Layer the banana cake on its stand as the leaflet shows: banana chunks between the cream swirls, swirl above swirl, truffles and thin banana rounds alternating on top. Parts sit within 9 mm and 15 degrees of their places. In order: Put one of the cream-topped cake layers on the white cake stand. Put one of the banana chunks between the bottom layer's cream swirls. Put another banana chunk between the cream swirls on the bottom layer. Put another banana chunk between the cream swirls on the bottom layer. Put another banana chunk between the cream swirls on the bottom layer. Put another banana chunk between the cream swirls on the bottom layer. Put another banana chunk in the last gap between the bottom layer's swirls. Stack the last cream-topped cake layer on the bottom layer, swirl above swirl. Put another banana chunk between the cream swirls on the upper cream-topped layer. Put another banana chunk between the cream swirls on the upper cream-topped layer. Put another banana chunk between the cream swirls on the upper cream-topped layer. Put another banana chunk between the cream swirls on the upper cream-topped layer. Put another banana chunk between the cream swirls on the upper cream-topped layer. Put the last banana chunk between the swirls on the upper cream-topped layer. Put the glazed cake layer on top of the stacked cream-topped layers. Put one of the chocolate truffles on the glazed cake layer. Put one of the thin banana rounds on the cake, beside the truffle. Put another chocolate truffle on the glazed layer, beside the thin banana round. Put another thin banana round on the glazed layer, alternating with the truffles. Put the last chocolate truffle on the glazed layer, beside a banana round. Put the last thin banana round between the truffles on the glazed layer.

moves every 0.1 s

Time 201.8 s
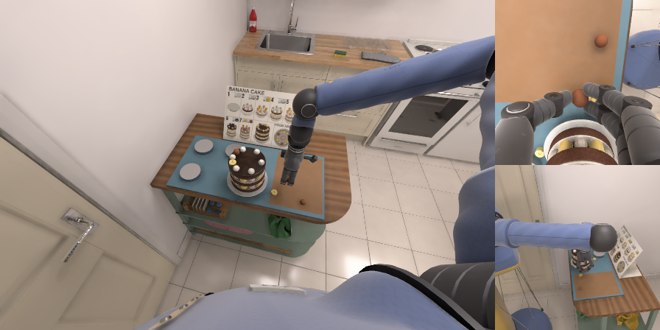C551 R547671371499600501470500405015t500482676i515517677m485520678e641536353 E492551

R476451496e488473505
R470453496500498500500e480472508
R464458495
R459464494499498499500
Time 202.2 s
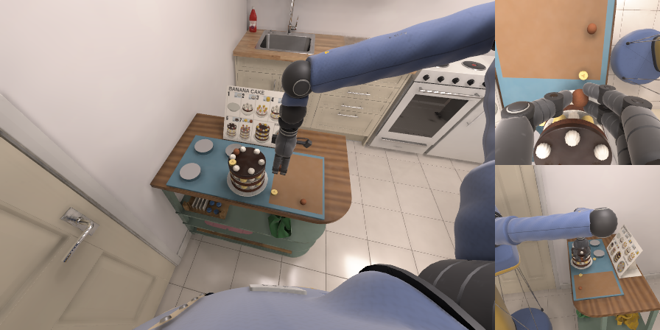C551 R534648369499600501472501404015t500482676i515517677m485520678e633523357 E492551

R455470494
R451477493500499500500e456481518
R450485493500498500500e451471516
R452492493e452476514
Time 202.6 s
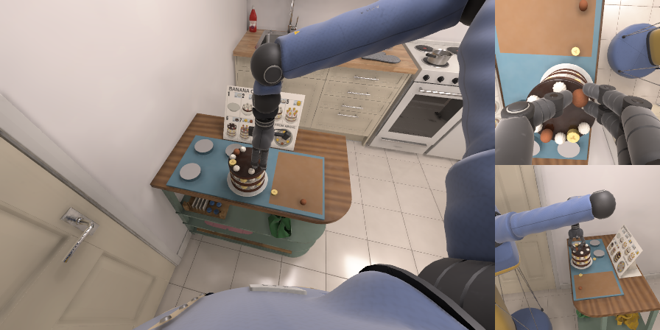C551 R513638366500600500475501403015t500482676i515517677m485520678e612512365 E492551

R459500493e463495513
R470507494500499501500e475507511
R482509497
R491508498
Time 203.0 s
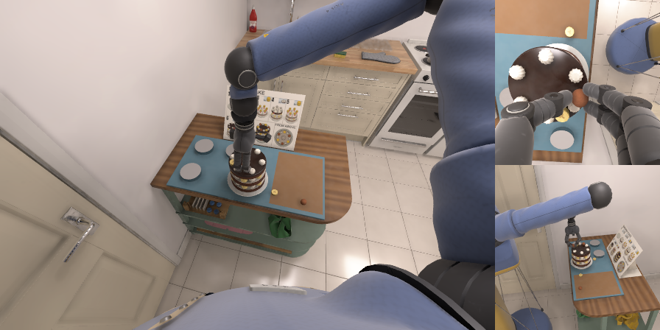C551 R500640365500600500476500403015t500482676i515517677m485520678e599511370 E492551

R495505498
hold
R498499498
hold
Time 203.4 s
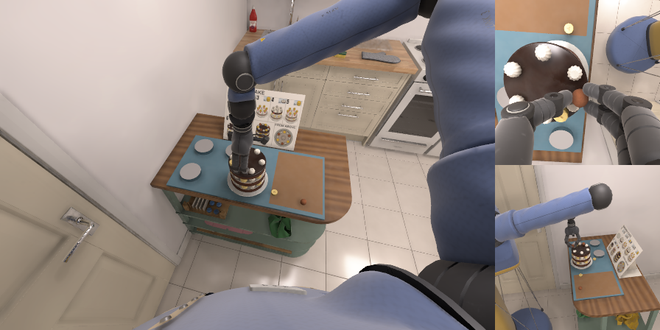C551 R499642364499600500476500403015t500482676i515517677m485520678e597513370 E492551

hold
R500502499
R501506500
R500509500500500499500
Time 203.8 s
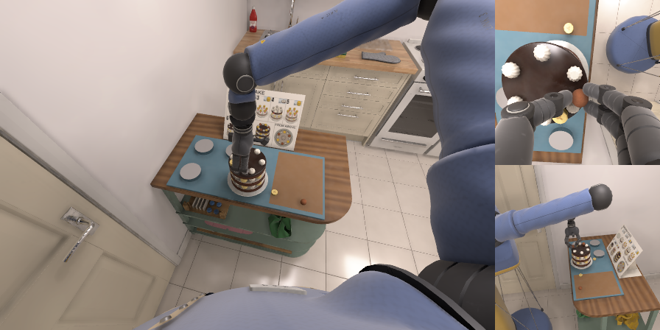C551 R499644365499600500476500403015t500482676i515517677m485520678e597514371 E492551

R499511499
R499510499
R500507499500500500500
hold
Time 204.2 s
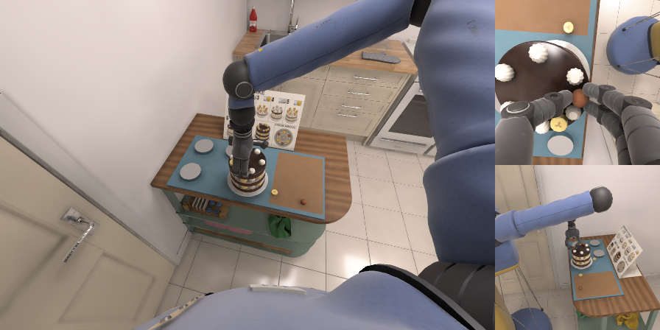C551 R499648365500600500476500403015t500482676i515517677m485520678e596517372 E492551

hold
R499499498
hold
Rt500506498
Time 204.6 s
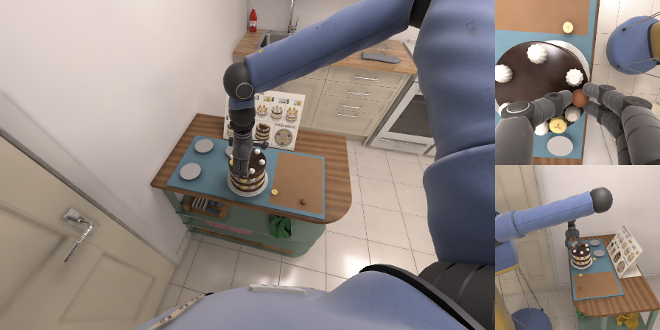C551 R499649365500600500476500403015t500482676i515517677m485520678e596518372 E492551

Rt500503499i500498499m500496498
Rt500499500i500501500m500501500
Rt500499500i500502500m500502500
Rt500497500i500503500m500503500
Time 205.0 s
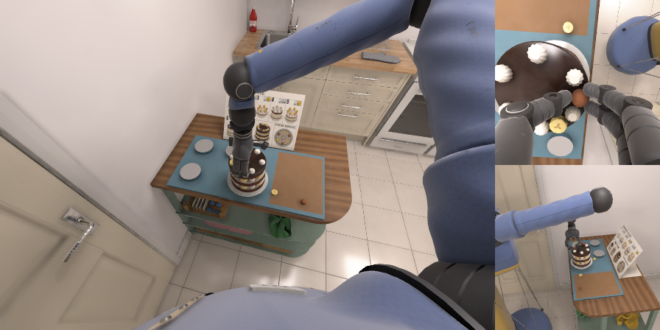C551 R499649365500600500476500403017t500480676i515517677m485522678e596518372 E492551

Rt500496500i500504500m500504500
Rt500492500i500509501m500507500
Rt500493500m500505500
Rt500495500i500506501
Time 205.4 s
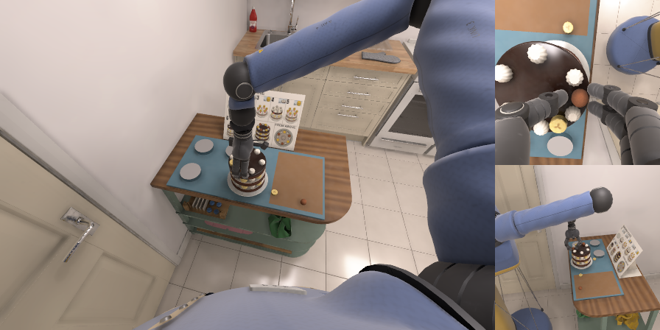C551 R499649365500600500476500403031t500473676i515525678m485528678e596518372 E492551

Rt500497500
hold
R499495499i500501500
R499490499
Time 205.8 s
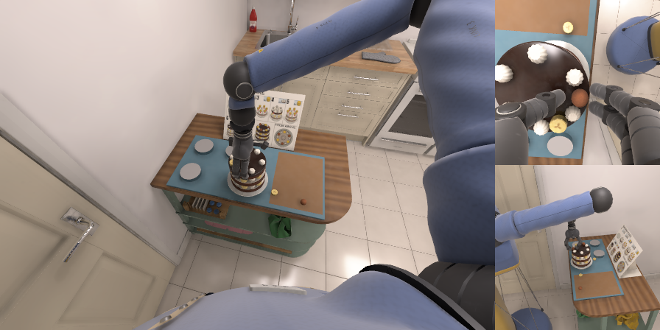C551 R499648365500600500476500403036t500470676i515528678m485529678e596517372 E492551

R502482499
R506475498e512483492
R519479496500499500500e524485488
R536490494500497500500e540494484
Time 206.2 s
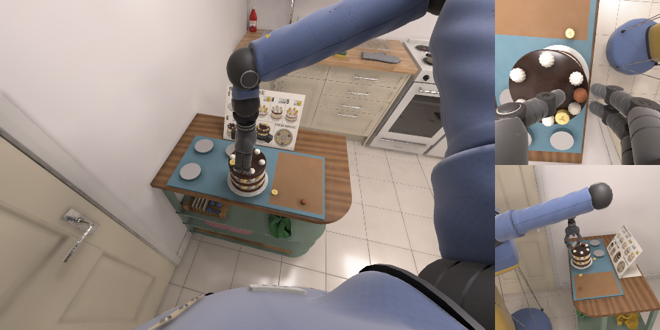C551 R502640364500600500477500403036t500470676i515528678m485529678e602511368 E492551

R547502494500496500500
R549510494499496500500
R545517494499496499500
R542523496500496499500e538519485
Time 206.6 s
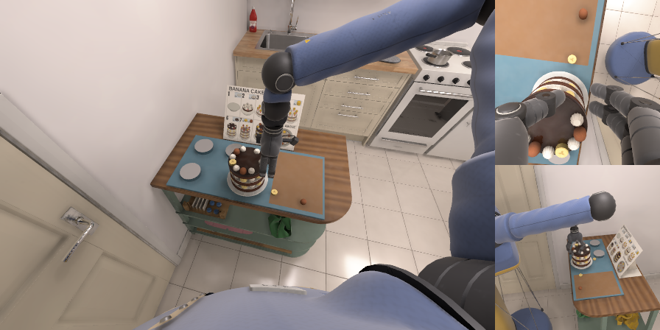C551 R524644362500600500483500401036t500470676i515528678m485529678e622515361 E492551

R536530497500495499500e534521487
R529537499500496500500e527526490
R520543501500496500500e517530496
R511545504501496500500e505532502
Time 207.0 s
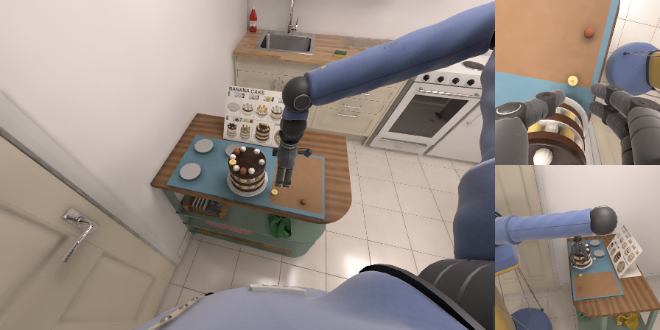C551 R537658362500600499489499401036t500470676i515528678m485529678e633525357 E492551

R501545505501496499500e496531508
R493542505501496500500e490530510
R490536505501497500500e488525510
R489527504501498500500
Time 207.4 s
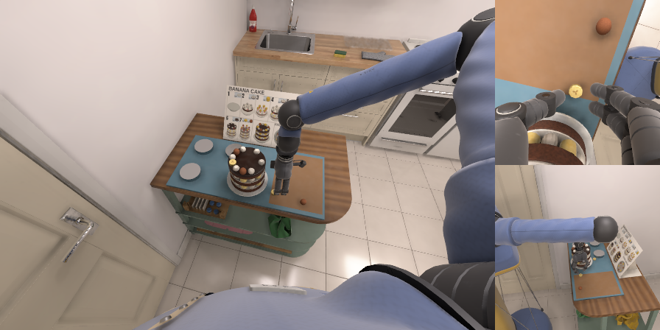C551 R537680365500600499495499400036t500470676i515528678m485529678e628538362 E492551

R491518502
R493510501
R496505500
R498501500500499500500
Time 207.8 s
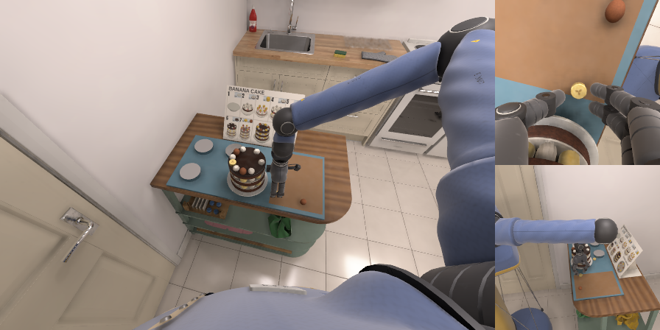C551 R534686366500600500496500400036t500470676i515528678m485529678e624542364 E492551

hold
R499498499
hold
hold
R500503498501500500500t500498500i500502500m500502500
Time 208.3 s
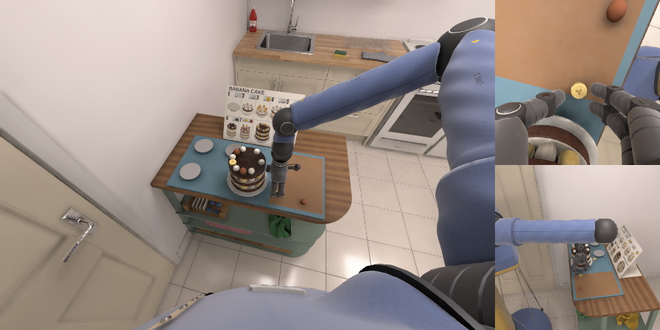C551 R534686366500600500497500400036t500470676i515528678m485529678e624542364 E492551

R500508497
R500512498i500502500
R499513499
R499509499
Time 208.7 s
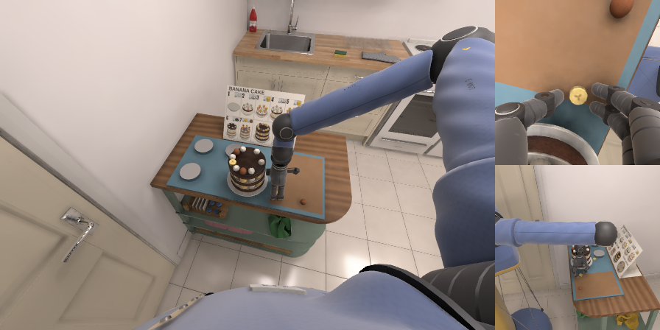C551 R534692366500600500497500400040t500468676i515530678m485530678e624546365 E492551

R499505499
Re508510496
hold
hold
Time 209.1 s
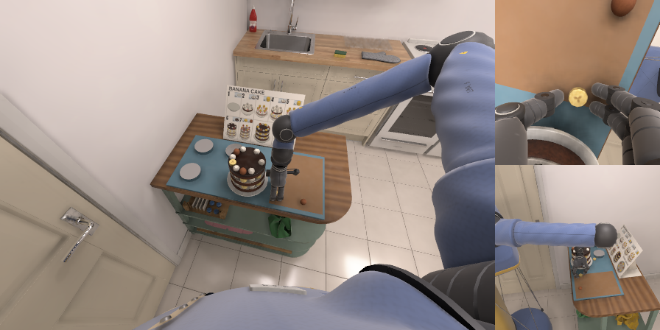C551 R534693366500600500497500400040t500468676i515530678m485530678e624548364 E492551

R499499499
Rt500504500i500496500m500496500
Rt500512500i500488500m500488500
Ri500488500
Rt500507500i500498500m500492500
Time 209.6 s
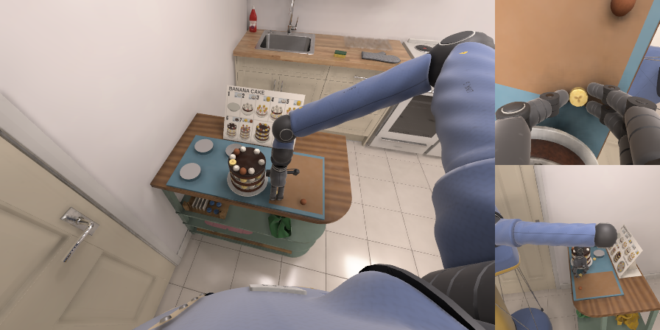C551 R534693366500600500497500400023t500477677i515522678m485523678e624548365 E492551

Rt500503499i500498499m500498499
Rt500505498i500496498m500495498
R499498499t500508497i500493498m500493497
R499493499t500506498i500495499m500494498
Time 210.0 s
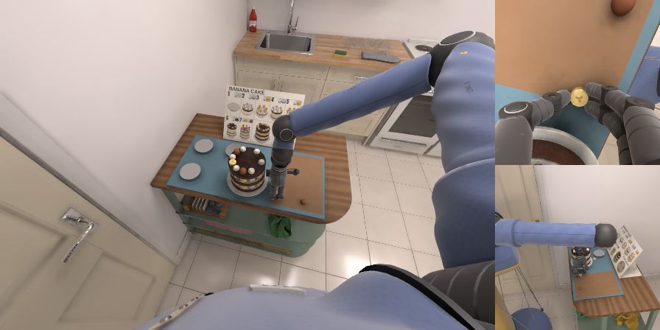C551 R534692366500600500497500400020t500479676i515520677m485522678e624548364 E492551

R500487499500501501500t500506498i500495499m500494498
R501477498500500501500
R502467497500499500500t500507498
R501457497500498499500m500494499
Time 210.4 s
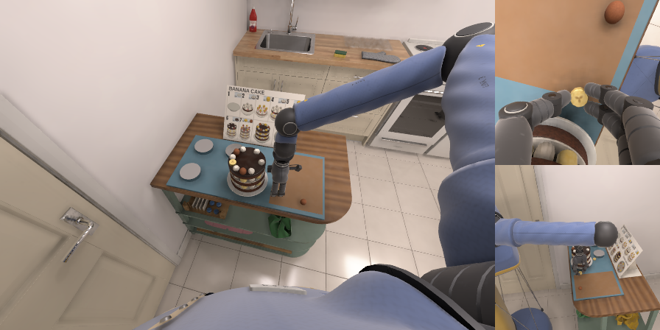C551 R535683366499600500497500400019t500479676i515519678m485521678e628542362 E492551

R500451498500497499500t500508497i500495498
R499448499500490500500m500493498e508466491
R497447498499482500500i500494498
R493447499499477499500
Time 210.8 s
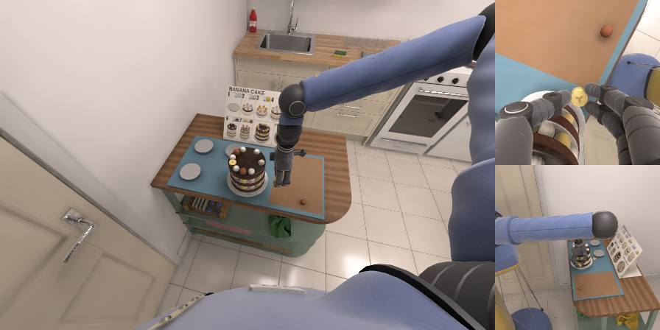C551 R535661365499600501513501401018t500479676i515519677m485521678e632528359 E492551

R490449500499475499500e497466494
R483452501499474499500e492465497
R475456503500474499500
R467470505500476499500
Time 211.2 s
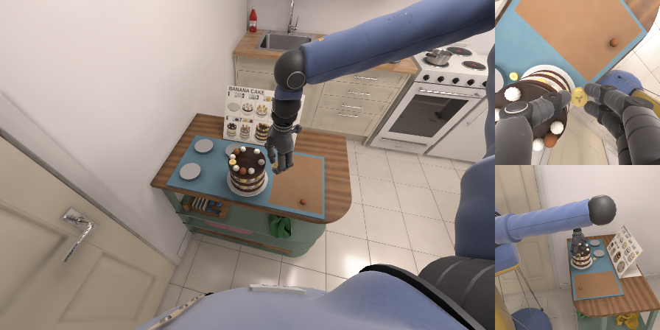C551 R528640366499600501550501413018t500479676i515519677m485521678e626513358 E492551

R463487506499478500500
R468502505499483500500
R477511503500488500500e477505512
R486511501
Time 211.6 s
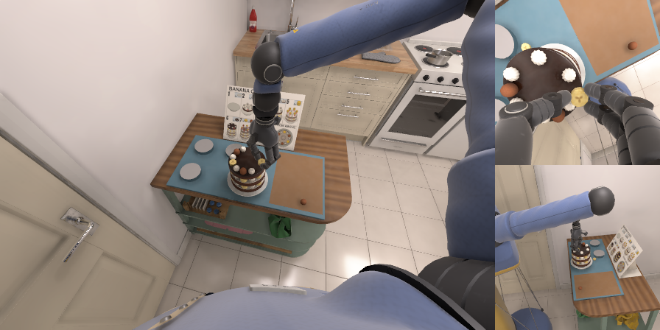C551 R515640369500600500571500430018t500479676i515519677m485521678e614511364 E492551

R493507499500498500500
R498503498
R499500498501500501500
R499499499
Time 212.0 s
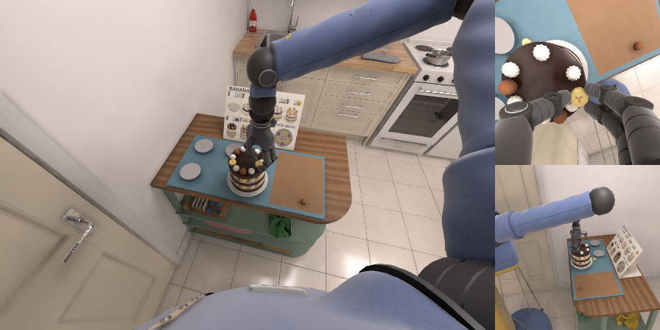C551 R513642369500600499572500431018t500479676i515519677m485521678e612512365 E492551

hold
R499500499
R499503500500500499500
R498507501
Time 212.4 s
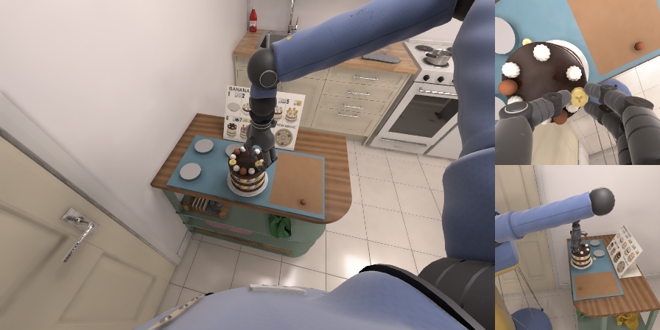C551 R513643369500600500572500431018t500479676i515519677m485521678e611513366 E492551

R498510501500500499500
R499511499
R499508499
R499504499
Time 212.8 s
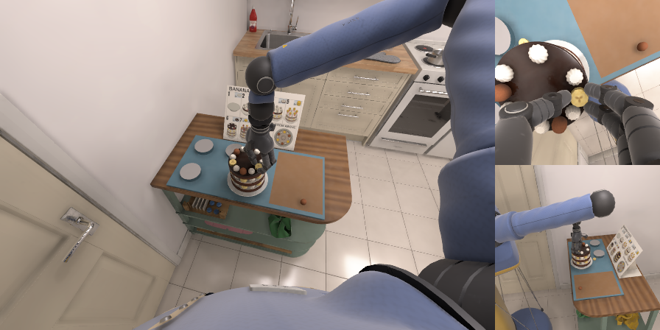C551 R513647369501600500572499431018t500479676i515519677m485521678e610516367 E492551

R499501499
hold
hold
Rt500506498i500496499m500495499
Rt500502500i500499500m500498500
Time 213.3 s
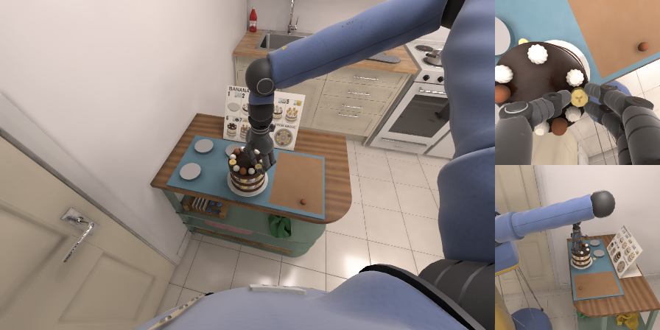C551 R513648370500600500572500431018t500479676i515519677m485521678e610517367 E492551

Rt500499500i500501500m500501500
Rt500498500i500502500m500502500
Rt500497500i500503500m500503500
Rt500496500i500504500m500504500
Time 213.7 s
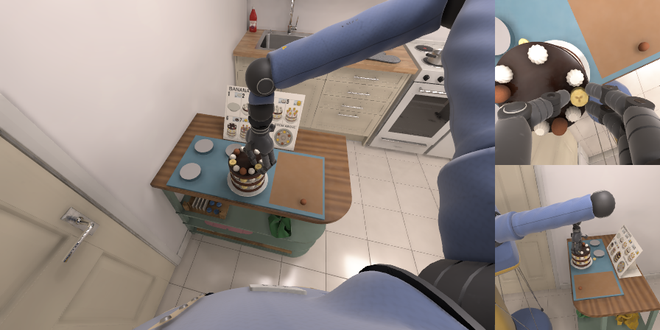C551 R513648370500600500572500431023t500477677i515521678m485523678e610517367 E492551

Rt500494500i500507500m500506500
Rt500495500m500504500
hold
hold
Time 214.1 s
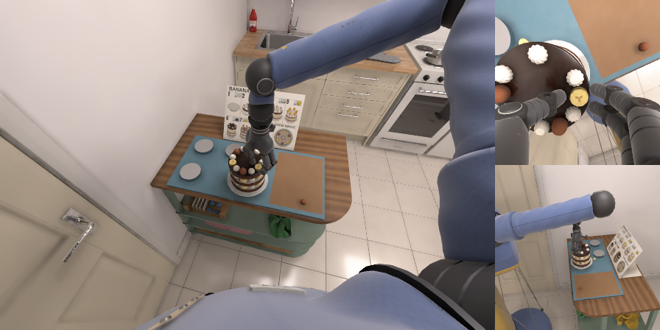C551 R513648370500600500572500431035t500471677i515528678m485528678e610517367 E492551

R499498498t500499500
R499493498
R500487499
R503479498e510488493
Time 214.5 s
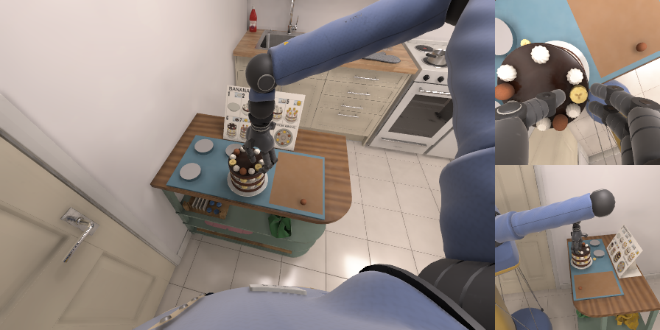C551 R513646369500600500572500431036t500470677i515528678m485528678e610515366 E492551

R510476495e517485489
R525487490500499500500e530494485
R538503487500498500500e541506482
R543515485499498500500e543515482
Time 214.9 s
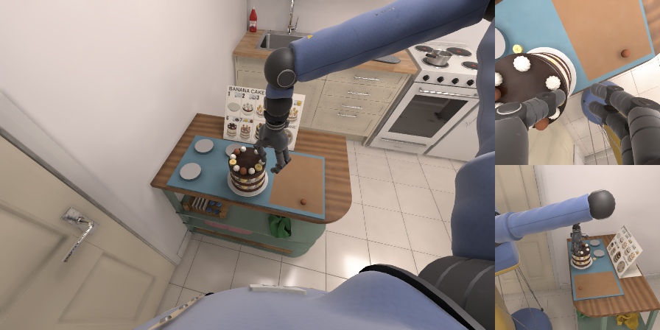C551 R526642366500600500573500432036t500470677i515528678m485528678e622512360 E492551

R541521486499498500500e541518482
R539526487500498500500e538521482
R537528486500498499500e535523483
R536529487500498499500e534524482
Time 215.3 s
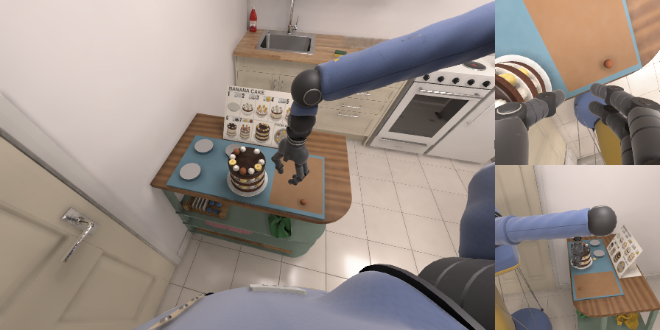C551 R542652361500600500575500434036t500470677i515528678m485528678e638520353 E492551

R535531487e533525481
R533533487500498500500e530525481
R532533488
R528534490501498500500
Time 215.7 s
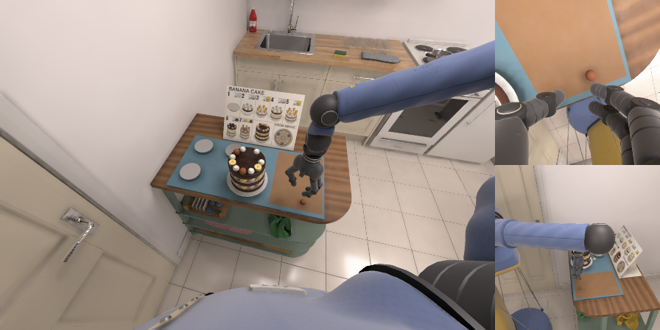C551 R559670356499600499577500436036t500470677i515528678m485528678e651531345 E492551

R522532492501498500500
R516528493e515527488
R509523495e515529488
R505516497500499500500e511526491
